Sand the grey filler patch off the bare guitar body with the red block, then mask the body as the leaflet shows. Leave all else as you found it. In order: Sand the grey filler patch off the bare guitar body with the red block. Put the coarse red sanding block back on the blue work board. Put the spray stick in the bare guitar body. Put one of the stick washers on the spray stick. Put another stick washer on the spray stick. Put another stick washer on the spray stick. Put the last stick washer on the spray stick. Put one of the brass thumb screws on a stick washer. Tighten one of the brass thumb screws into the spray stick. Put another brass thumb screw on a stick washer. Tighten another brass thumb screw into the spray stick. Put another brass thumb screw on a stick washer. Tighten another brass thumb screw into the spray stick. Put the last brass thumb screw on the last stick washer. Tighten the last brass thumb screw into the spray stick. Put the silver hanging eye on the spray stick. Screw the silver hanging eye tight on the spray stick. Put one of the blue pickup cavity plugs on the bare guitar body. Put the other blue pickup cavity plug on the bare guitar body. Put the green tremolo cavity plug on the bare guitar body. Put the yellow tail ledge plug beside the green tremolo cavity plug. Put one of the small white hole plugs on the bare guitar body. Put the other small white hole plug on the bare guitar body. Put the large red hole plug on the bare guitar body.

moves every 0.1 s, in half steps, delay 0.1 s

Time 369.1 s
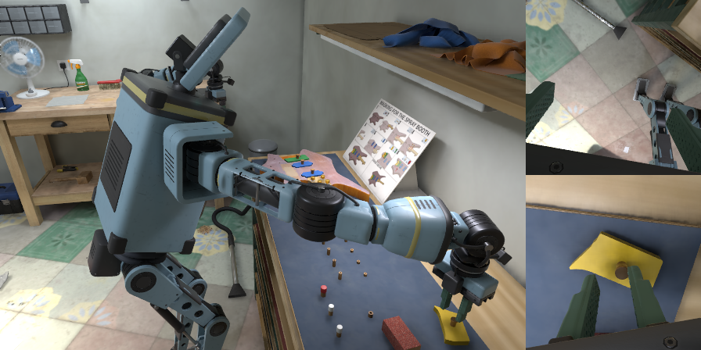C527 R602664394500600500548500412029e526603407 L447633646501600500550500413110e372594649

hold
hold
R502506492500498500500
R506514486
R506524490500498500500
R504528496
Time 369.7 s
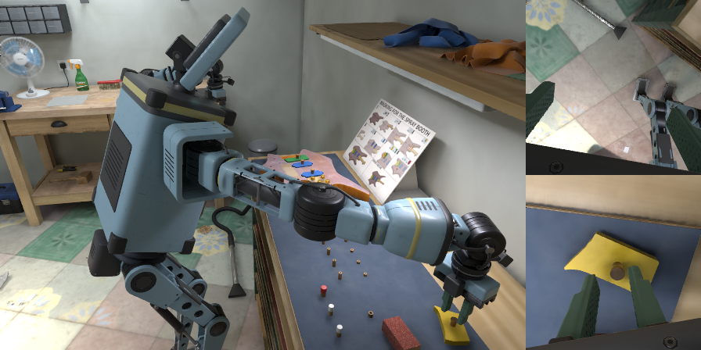C527 R602665393500600500548500412029e528604409 L447633646501600500550500413110e372594649

R500524500
R500516500
R500508500
hold
hold
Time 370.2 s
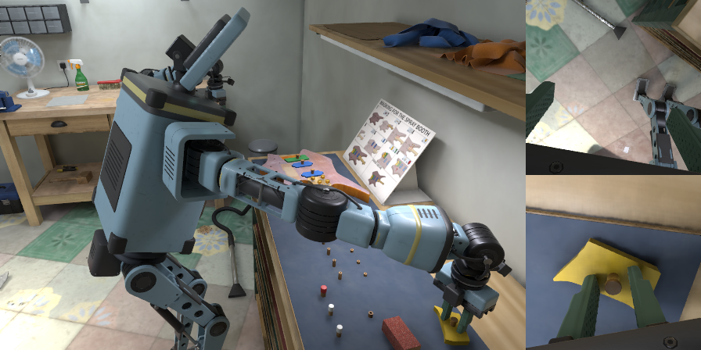C527 R603671392500600500549500413029e529606410 L447633646501600500550500413110e372594649

hold
R500500500500500500471
hold
hold
hold
hold
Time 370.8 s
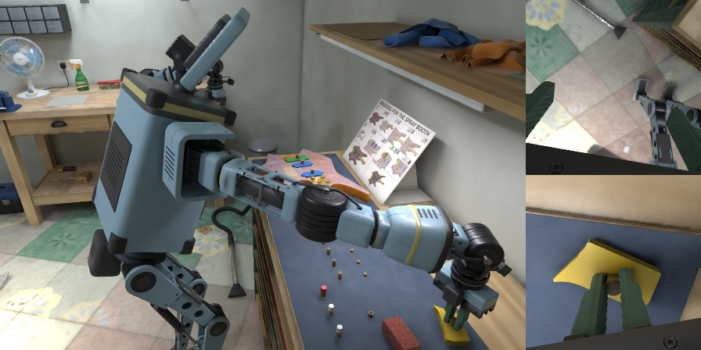C527 R603671392500600500549500413013e529606410 L447633646501600500550500413110e372594649

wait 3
R500476500
R500448500
R496420506
R494408520
R484426548498508500500
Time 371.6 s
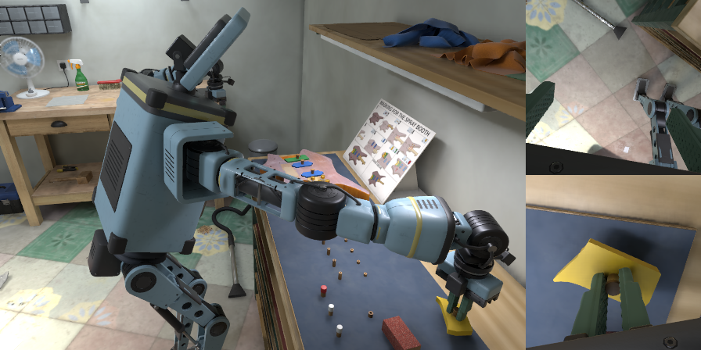C527 R602661393500600500549500413013e527602408 L447633646501600500550500413110e372594649

R476458580498514500500
R469482598500518500500
R467494604502518500500
R465500606502518502500
R465502608502518502500e498494496
